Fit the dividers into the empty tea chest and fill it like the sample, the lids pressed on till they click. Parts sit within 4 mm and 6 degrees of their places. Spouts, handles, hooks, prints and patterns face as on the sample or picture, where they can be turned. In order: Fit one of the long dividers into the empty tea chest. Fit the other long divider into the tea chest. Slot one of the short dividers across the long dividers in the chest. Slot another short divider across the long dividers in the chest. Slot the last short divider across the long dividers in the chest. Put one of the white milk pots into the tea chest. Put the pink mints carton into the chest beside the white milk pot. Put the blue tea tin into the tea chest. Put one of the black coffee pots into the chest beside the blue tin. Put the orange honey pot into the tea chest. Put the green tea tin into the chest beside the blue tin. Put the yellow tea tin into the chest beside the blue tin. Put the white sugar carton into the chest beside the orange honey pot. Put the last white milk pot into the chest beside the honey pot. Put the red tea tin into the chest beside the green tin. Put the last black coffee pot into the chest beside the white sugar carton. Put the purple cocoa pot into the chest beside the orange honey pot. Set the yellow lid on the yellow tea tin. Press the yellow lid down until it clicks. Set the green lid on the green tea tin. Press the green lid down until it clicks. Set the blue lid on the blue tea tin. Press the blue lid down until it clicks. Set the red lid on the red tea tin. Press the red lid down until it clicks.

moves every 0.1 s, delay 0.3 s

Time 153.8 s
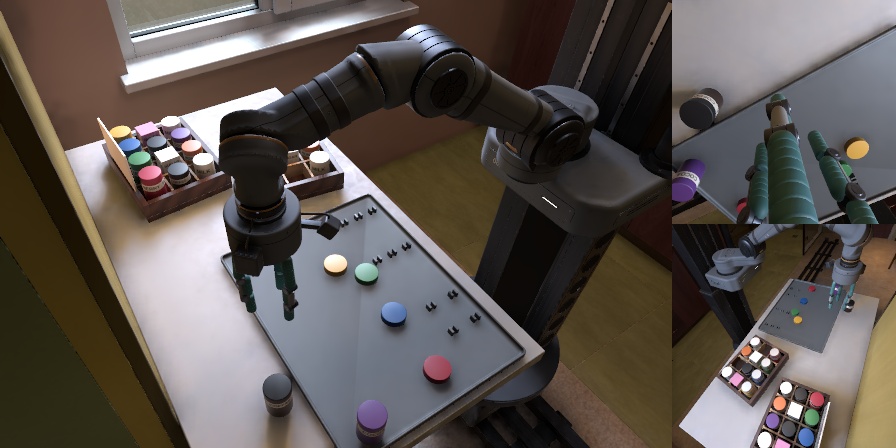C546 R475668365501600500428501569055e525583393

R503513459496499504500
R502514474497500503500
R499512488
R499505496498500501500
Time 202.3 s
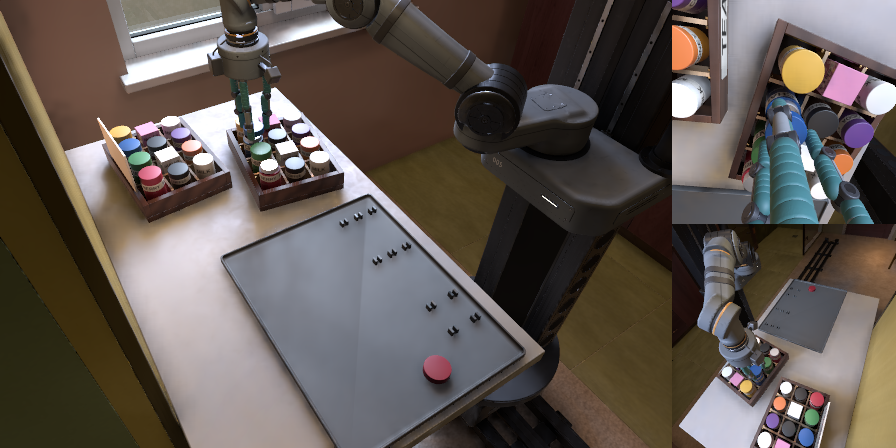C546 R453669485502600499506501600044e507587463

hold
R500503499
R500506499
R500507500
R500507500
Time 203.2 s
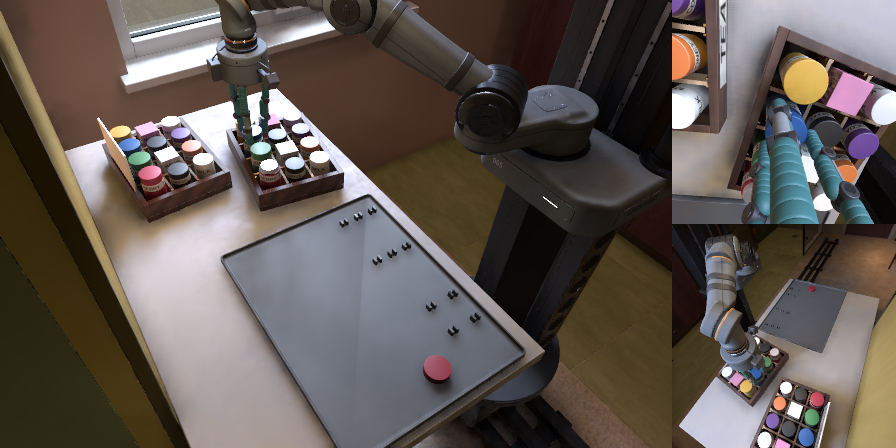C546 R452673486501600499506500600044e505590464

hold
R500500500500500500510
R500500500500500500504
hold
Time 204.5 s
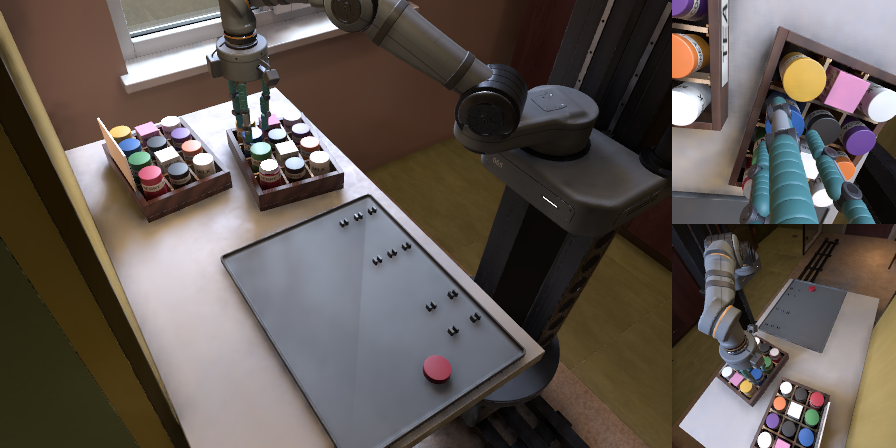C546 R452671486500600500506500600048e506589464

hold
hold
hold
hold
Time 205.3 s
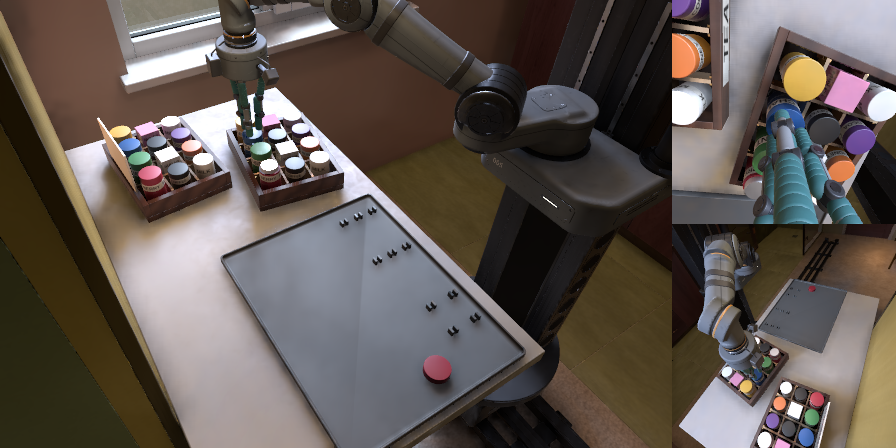C546 R452671486501600499506501600020e506589464

R500511500
R500515500
R500519500
R500521500
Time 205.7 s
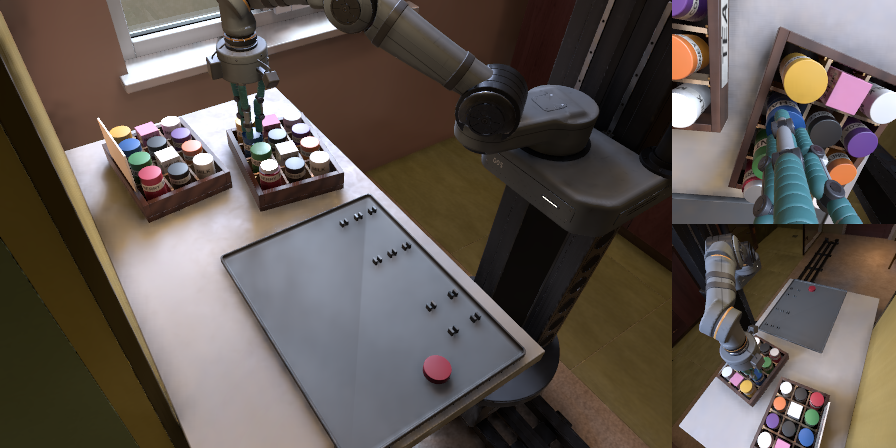C546 R452672486500600500506500600020e505590464

R500523500
hold
hold
R499509500
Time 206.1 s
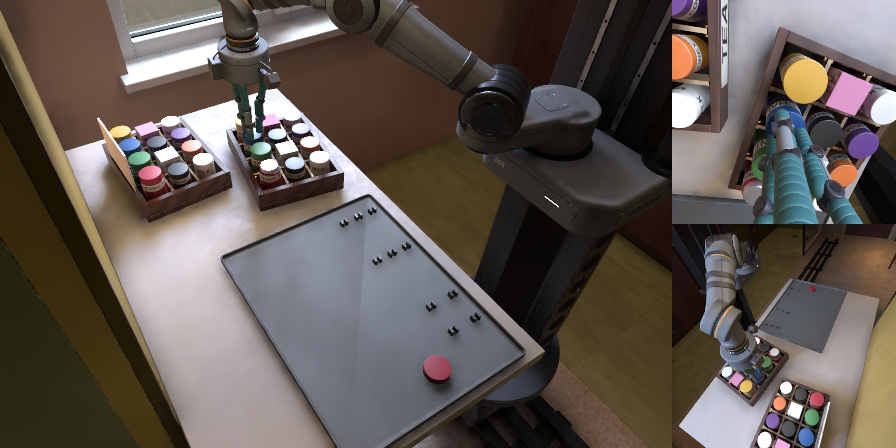C546 R452672486499600500506500600020e505590464

R500497499500500498535
R501490497
R505485493
R514488481
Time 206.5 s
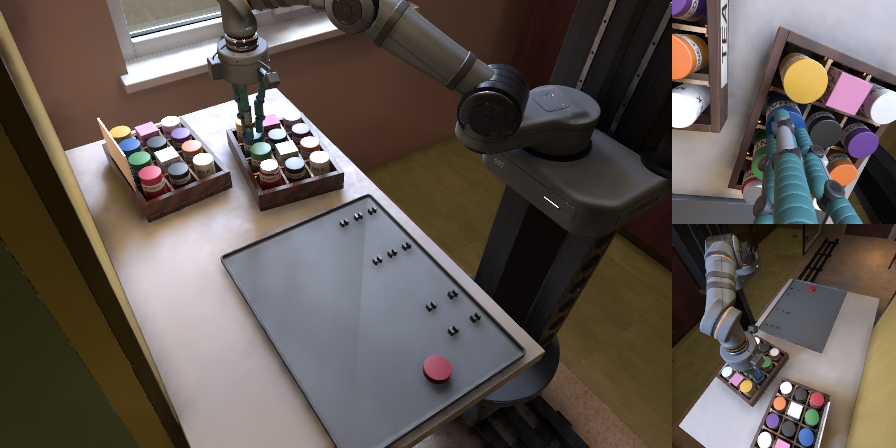C546 R452672486501600500506500600020e505590464

R521493468
R527496458
R530497455
R531498455
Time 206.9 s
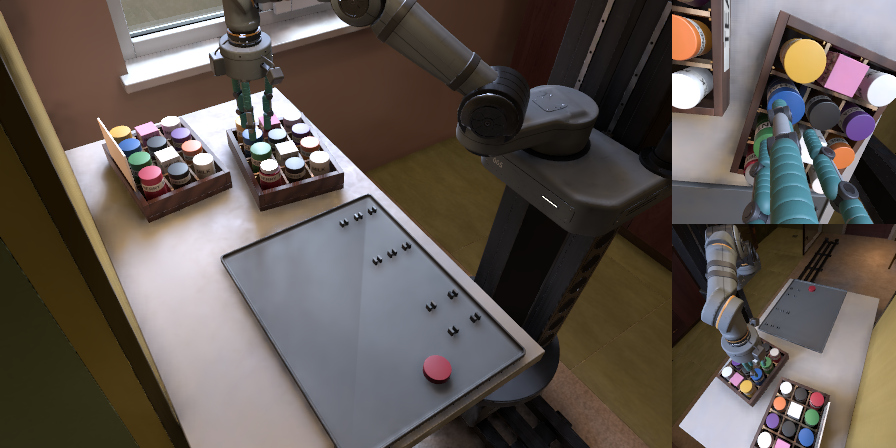C546 R456668481501600500506500600047e508585461

R530499456
R530499454e528487466
R530499454
R530499454
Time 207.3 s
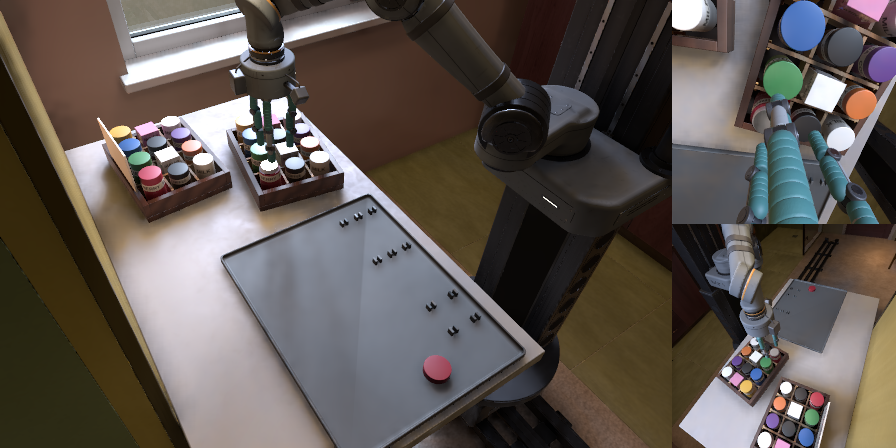C546 R468667462500600500506500600055e520576445

R530500455
R530500455
R530500455
R530500454
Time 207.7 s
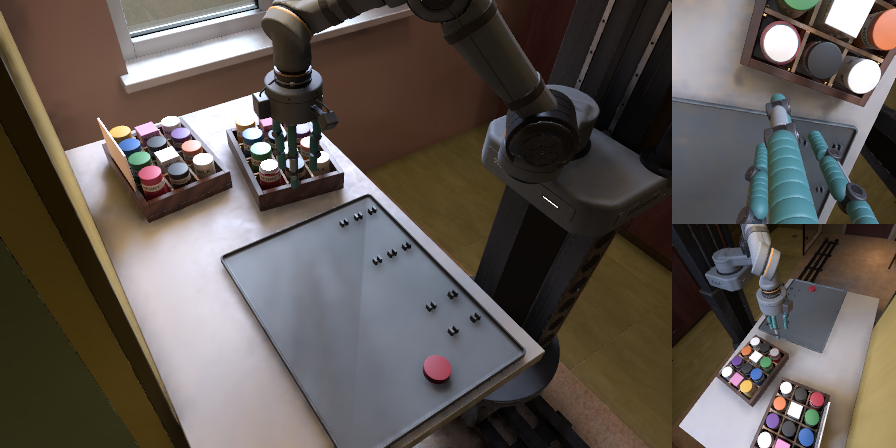C546 R481666442500600500506500600055e533569431

R530500455
R530500455
R530501455
R530501455
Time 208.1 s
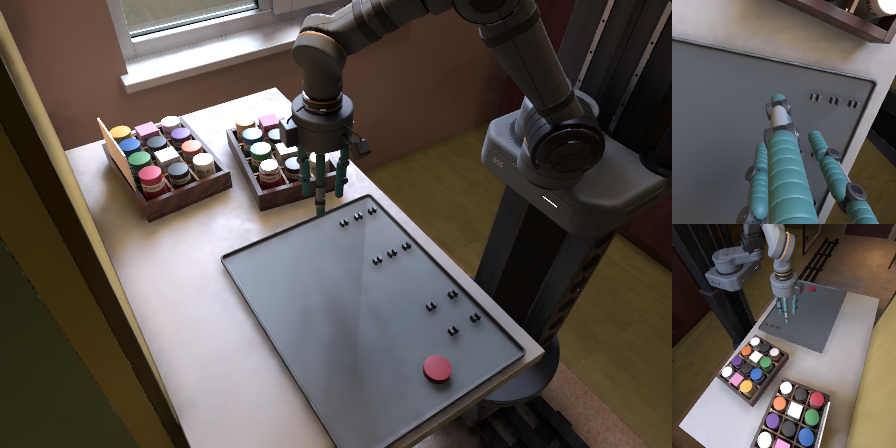C546 R494666423500600500506500600055e545565420

R530502455
R530503454
R530503454
R530504454e523502480
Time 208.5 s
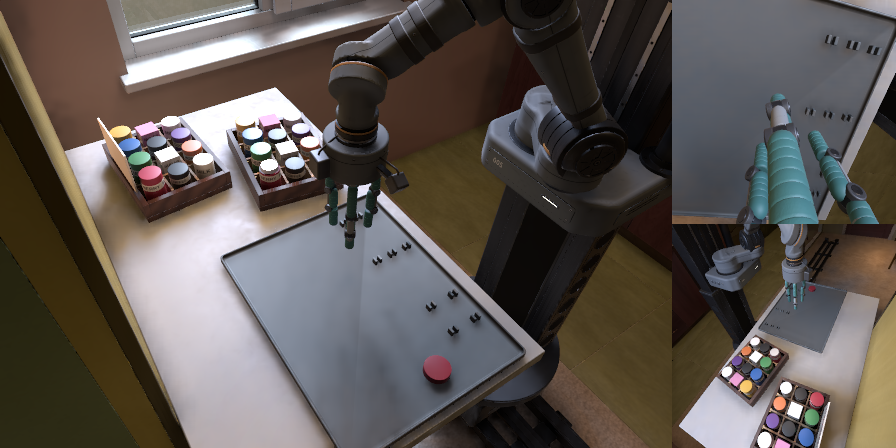C546 R507666403501600501506499600055e556562410

R530506455
R530508455
R529509455
R529512456499500500500
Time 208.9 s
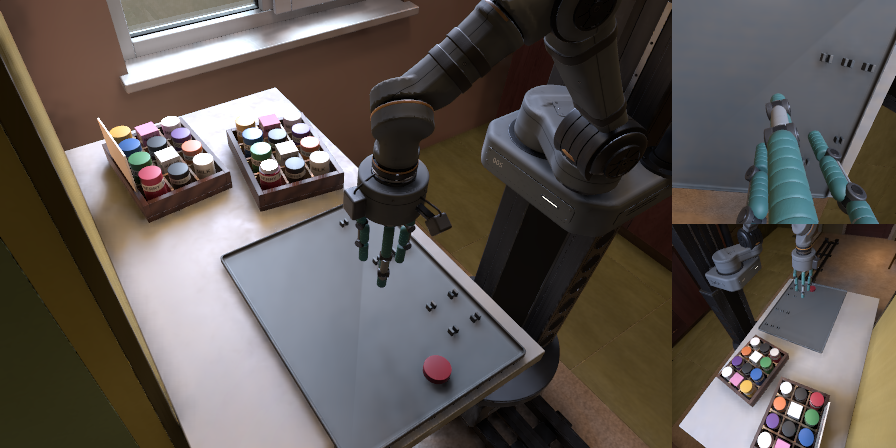C546 R520668384501600501506499600055e565561401

R528516457
R526523461
R523528466
R514526478
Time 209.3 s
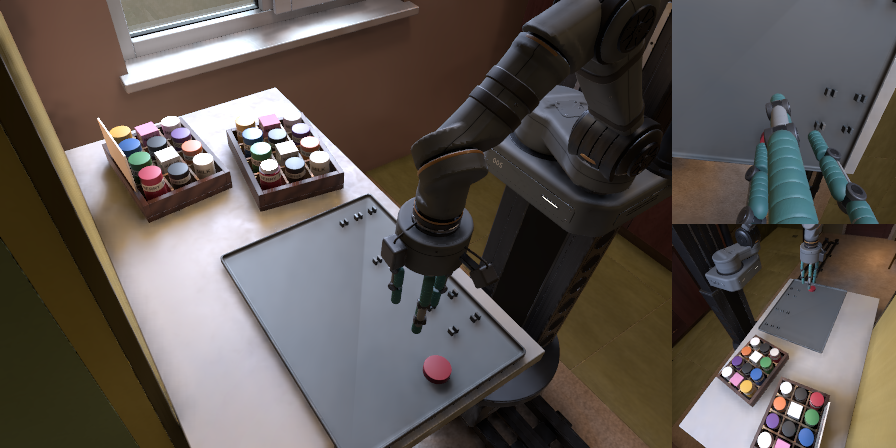C546 R533673365501600501507499600055e572564392

R506521490
R501511498
R500504500
hold
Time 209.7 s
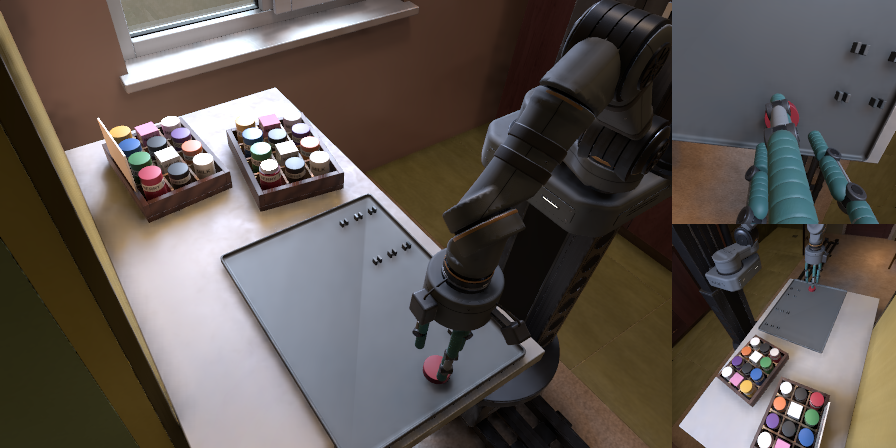C546 R541684353501600502507498600055e574570382

hold
R500508500
R500515500
R500518500
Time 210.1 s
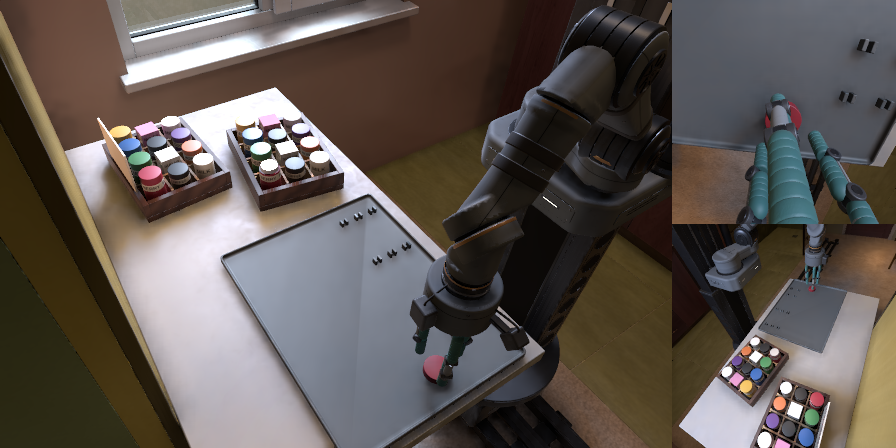C546 R541686353501600501507499600055e573571381

R500515500500501500500
R500509501
Re502503501
hold
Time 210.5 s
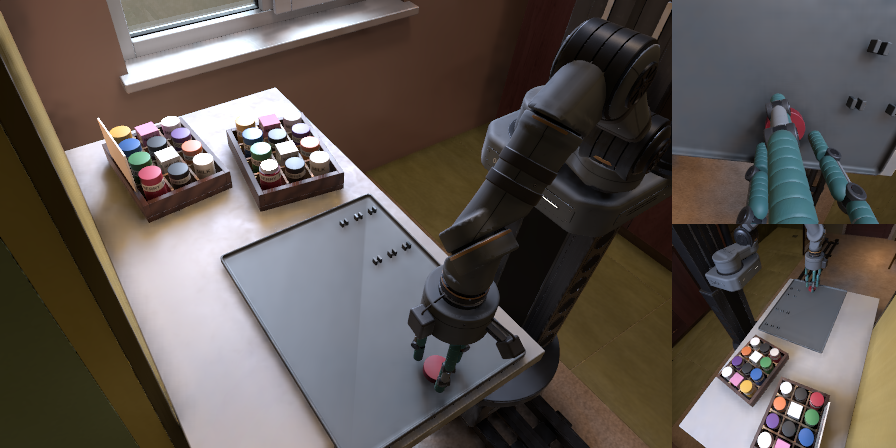C546 R541691353501600501507499600055e571574379

R500499499500500500482
R500500500
hold
hold
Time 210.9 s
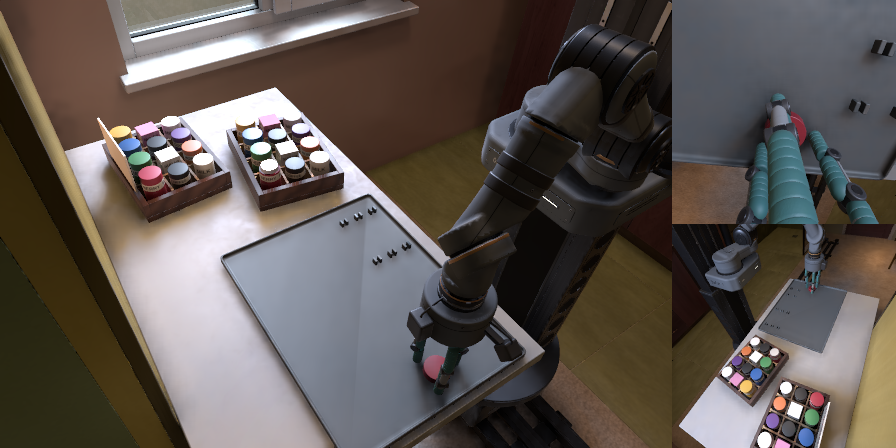C546 R541693353501600501507499600055e571576379

hold
hold
hold
hold
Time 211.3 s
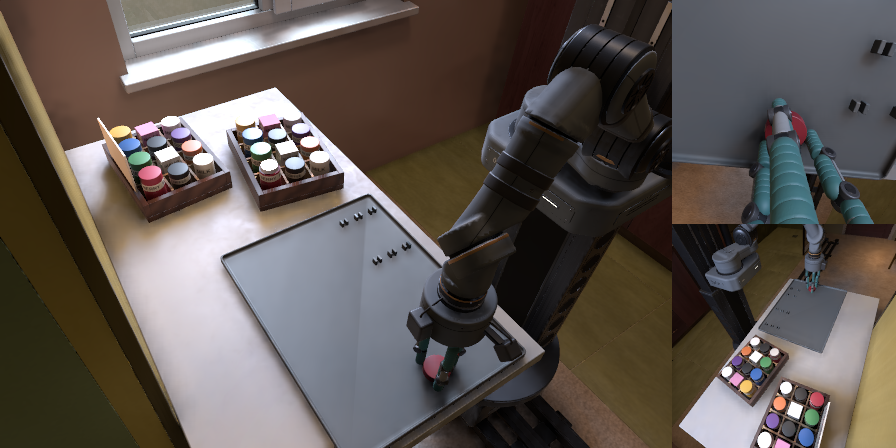C546 R541693353501600501507499600044e571576379

R500491500
R499480501500500500504
R496468507
R490460515
R482462525
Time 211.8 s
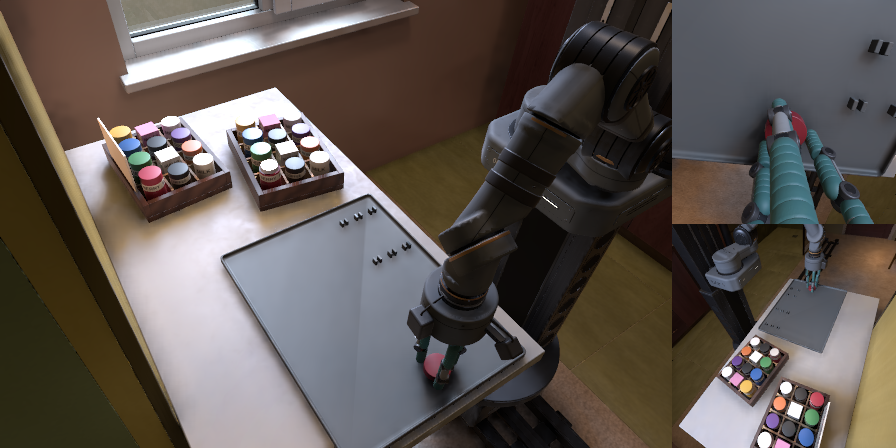C546 R541690353501600501507499600044e572575379

R475470535
R470479541
R468484543
R468488544
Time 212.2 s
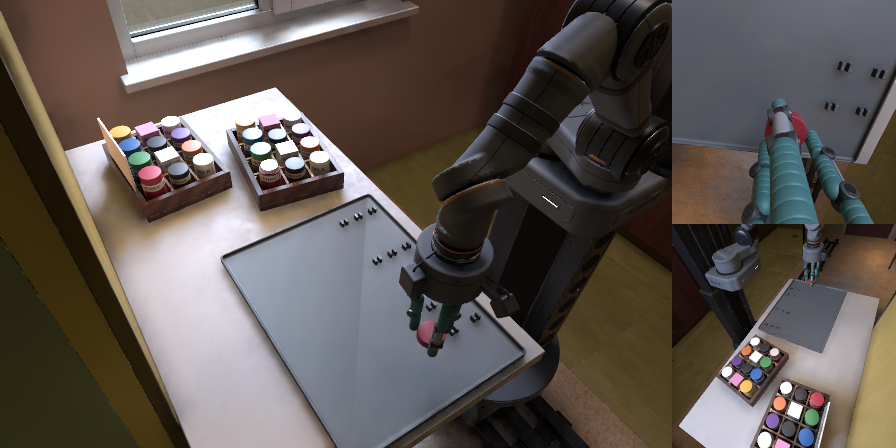C546 R535675360500600500507500600044e574566387

R469492544
R469494544
R468495545
R468497545e479504519
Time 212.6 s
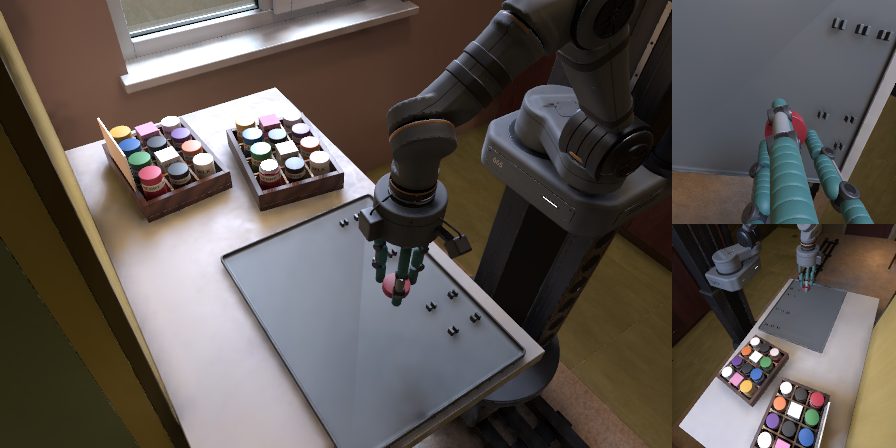C546 R524669377501600500507500600044e568562397

R468499544
R468499544
R468500544
R468500544
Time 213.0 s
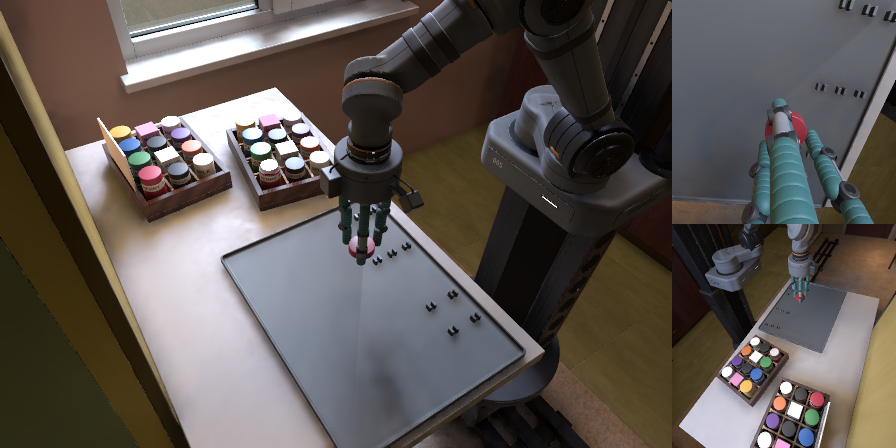C546 R508667398501600500507500600044e559562405

R468500544
R468500545
R468501545500499500500
R468501544
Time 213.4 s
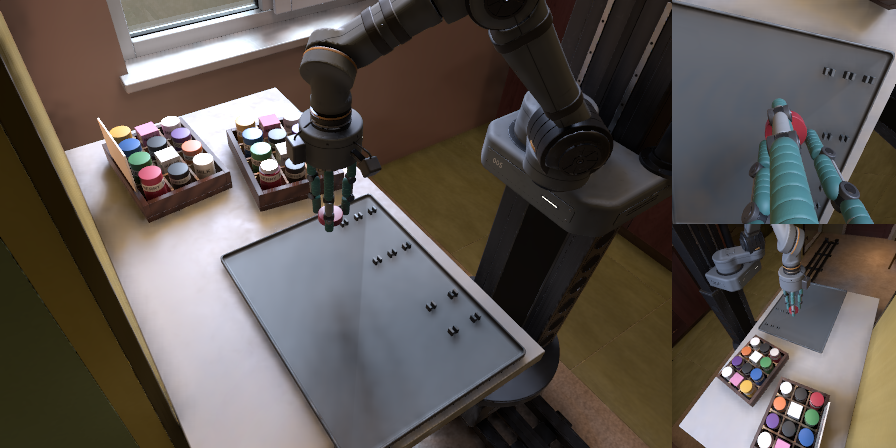C546 R495666417502600500507500600044e548564415

R468502544
R468502545
R468503544e472517528
R470504541e475519526
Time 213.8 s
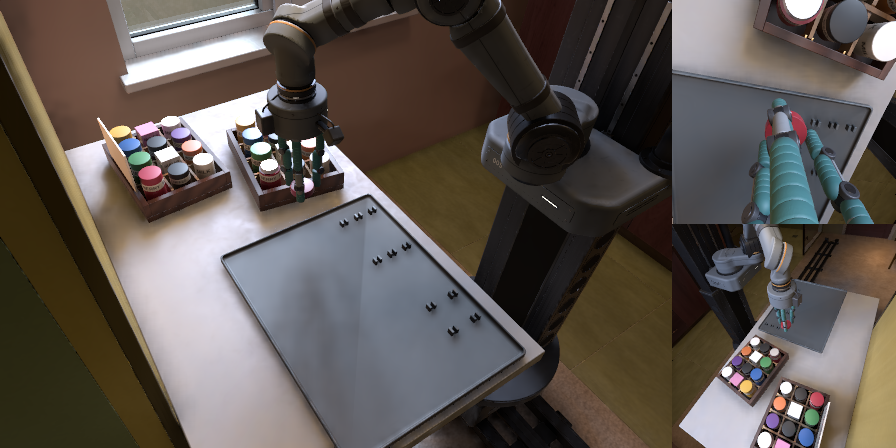C546 R481667436502600500506500600044e535568425

R474505537
R481507526
R489508515
R495505506
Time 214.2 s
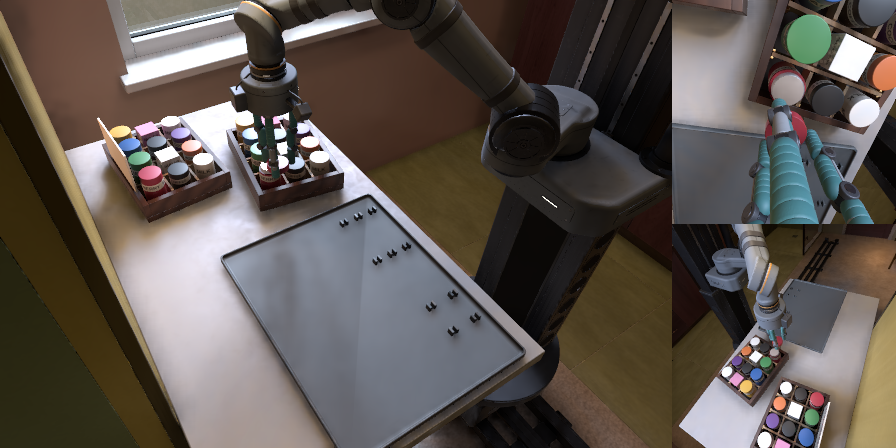C546 R468668454502600499506500600044e522575438

hold
hold
hold
R500503499
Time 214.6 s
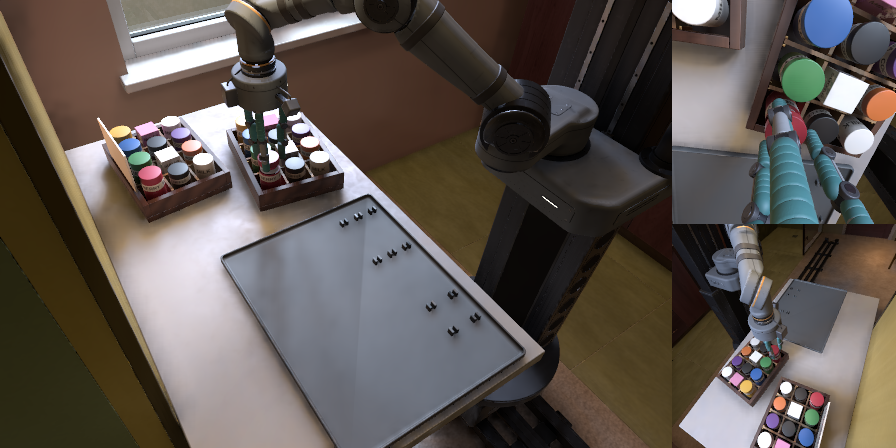C546 R464671460502600500506500600044e517580444

R500506499
R500507500
R500507500
R500506500
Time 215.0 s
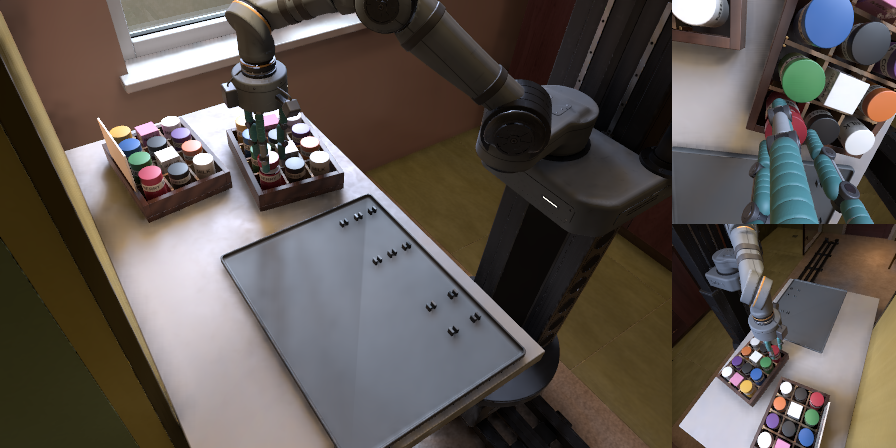C546 R464672460501600500506500600044e517580443

R500505500
R500503500
hold
hold
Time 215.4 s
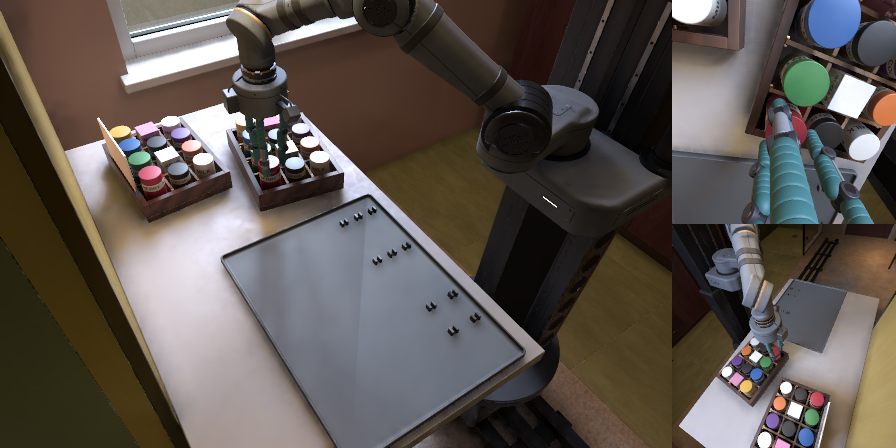C546 R464674460501600500506500600044e516581443

R500501500500500500510
R500501500500500500505
hold
hold
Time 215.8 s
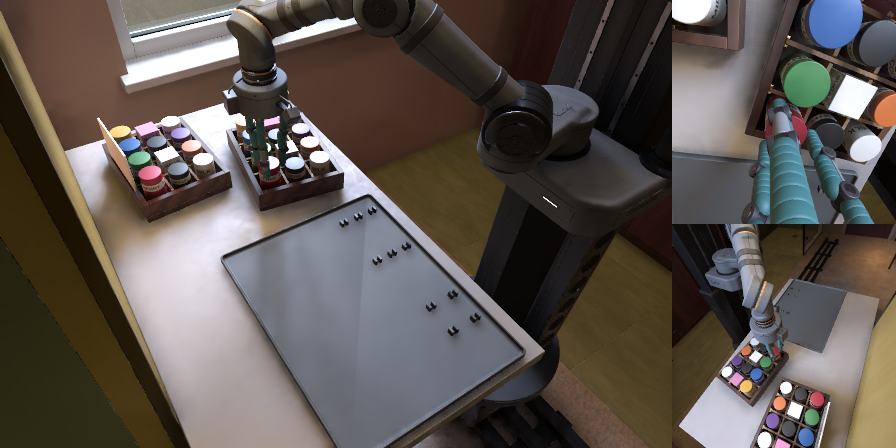C546 R464675460501600500506500600044e516581443

R500495500
R500488500
R500487500
R500492500
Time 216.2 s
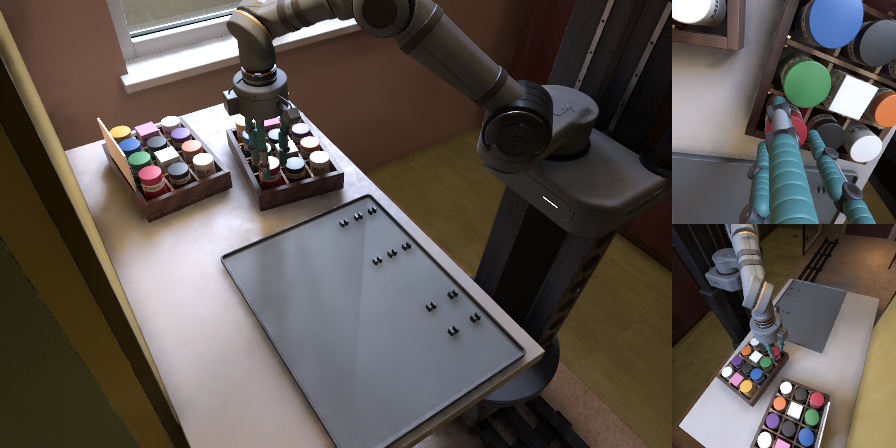C546 R464675460501600500506500600049e516581443

hold
hold
hold
R500500500500500500471
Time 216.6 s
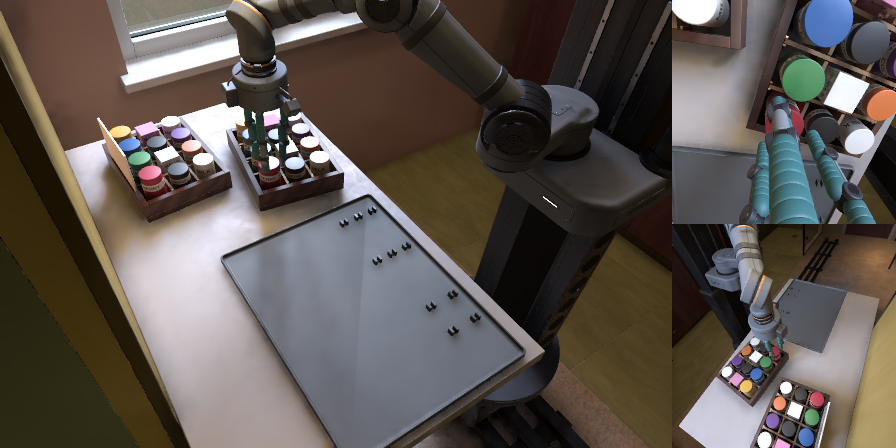C546 R464671460501600500506500600049e517579443

hold
hold
hold
hold
hold
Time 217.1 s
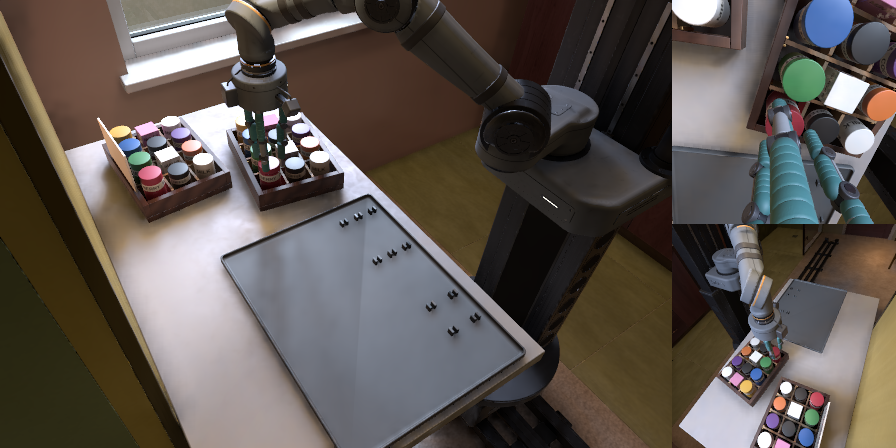C546 R464671460501600500506500600040e517579443

hold
hold
R500502500
R500505500
R500508500
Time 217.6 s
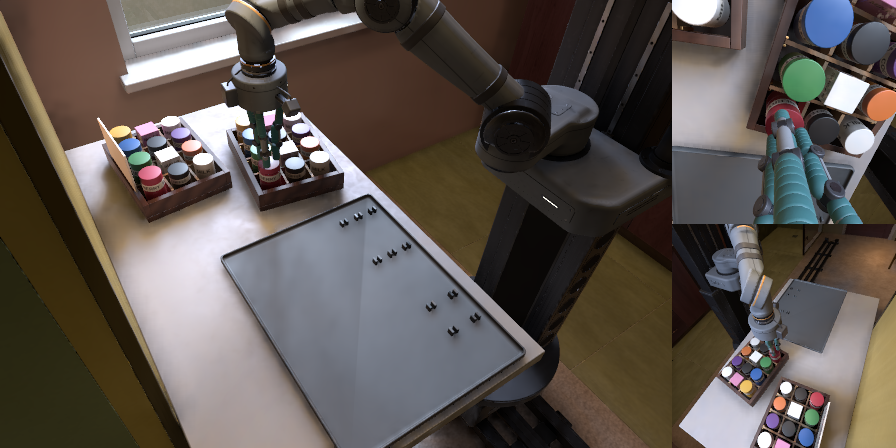C546 R464671460501600500506500600020e517579443

R500510500
R500513500
R499516500
R499519500
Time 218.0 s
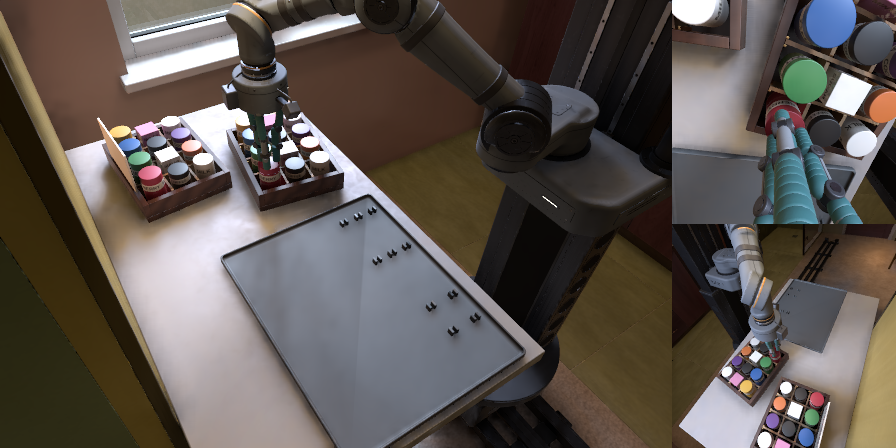C546 R464672460501600500506500600020e517580443

R499521500
R499522500
hold
hold
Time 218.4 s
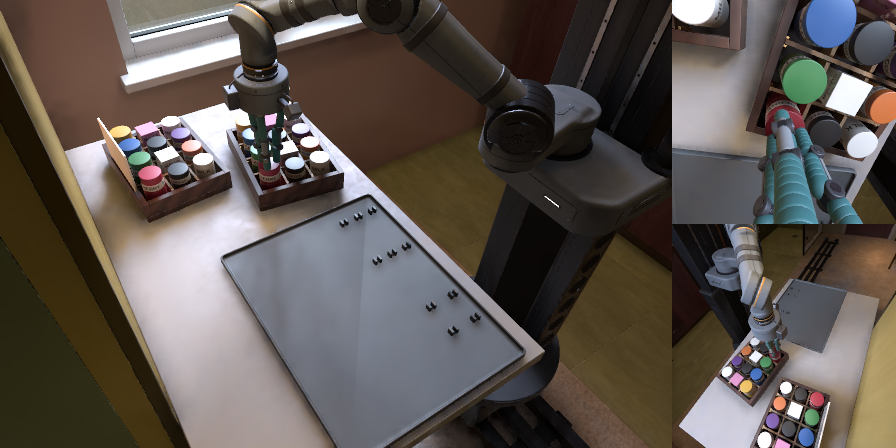C546 R464672460500600500506500600020e516580443

R499509500
R499497500
R500489500
R500480500500500501540
R501470500500500501540
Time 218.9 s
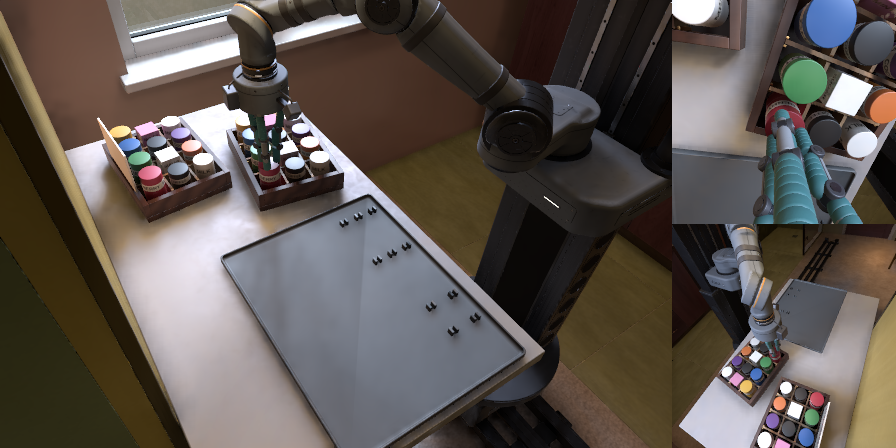C546 R464672460501600500506500600020e516580444

R500463500500500500540
R500460500500500500540
R500460500500500500540
R501469500500500500535
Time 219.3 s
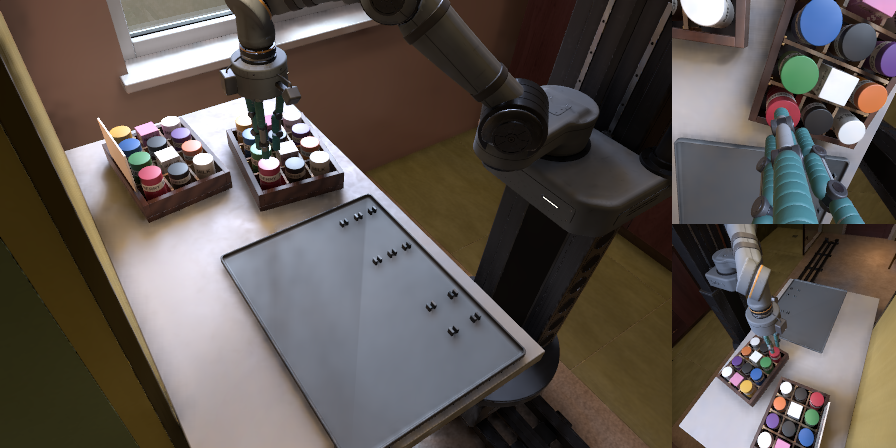C546 R464664460501600500506500600024e518576443

R500481500
R499491499
hold
hold
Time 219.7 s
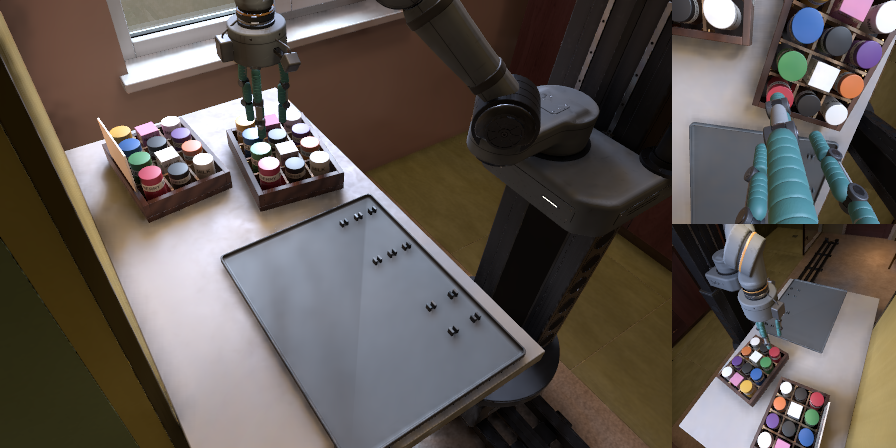C546 R464647460500600500506500600062e521571444

hold
hold
hold
hold
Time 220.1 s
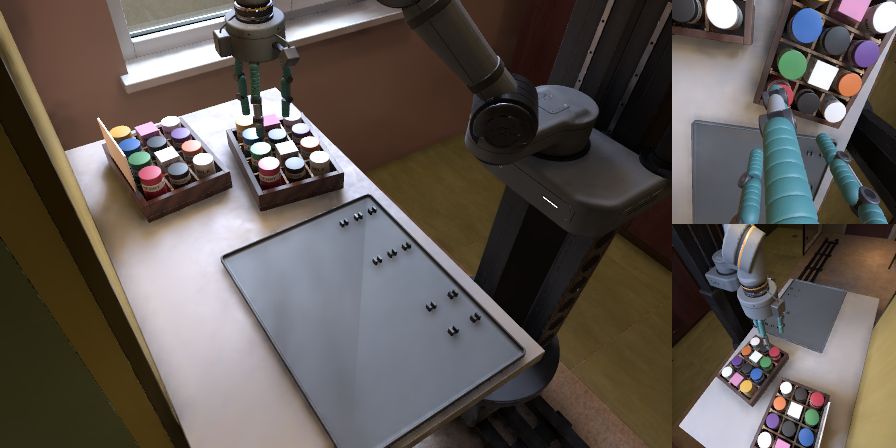C546 R464646460500600500506500600075e520570444

hold
hold
hold
hold
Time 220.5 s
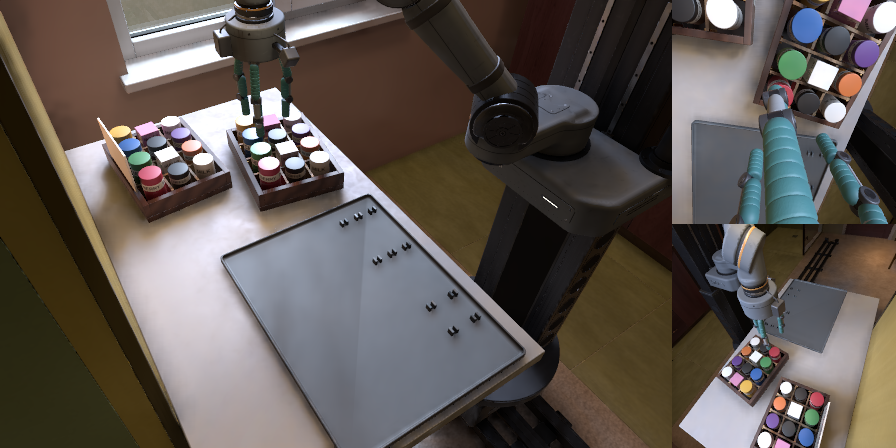C546 R464646460500600500506500600075e520570444

hold
hold
hold
hold
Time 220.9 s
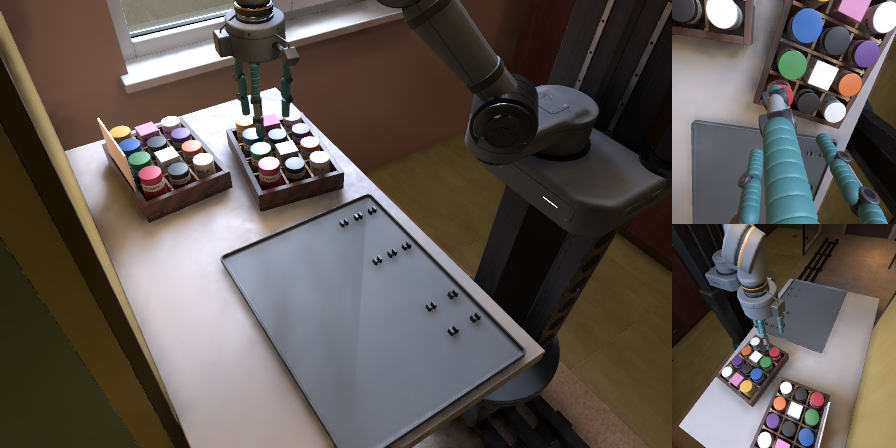C546 R464646460500600500506500600075e520570444

done
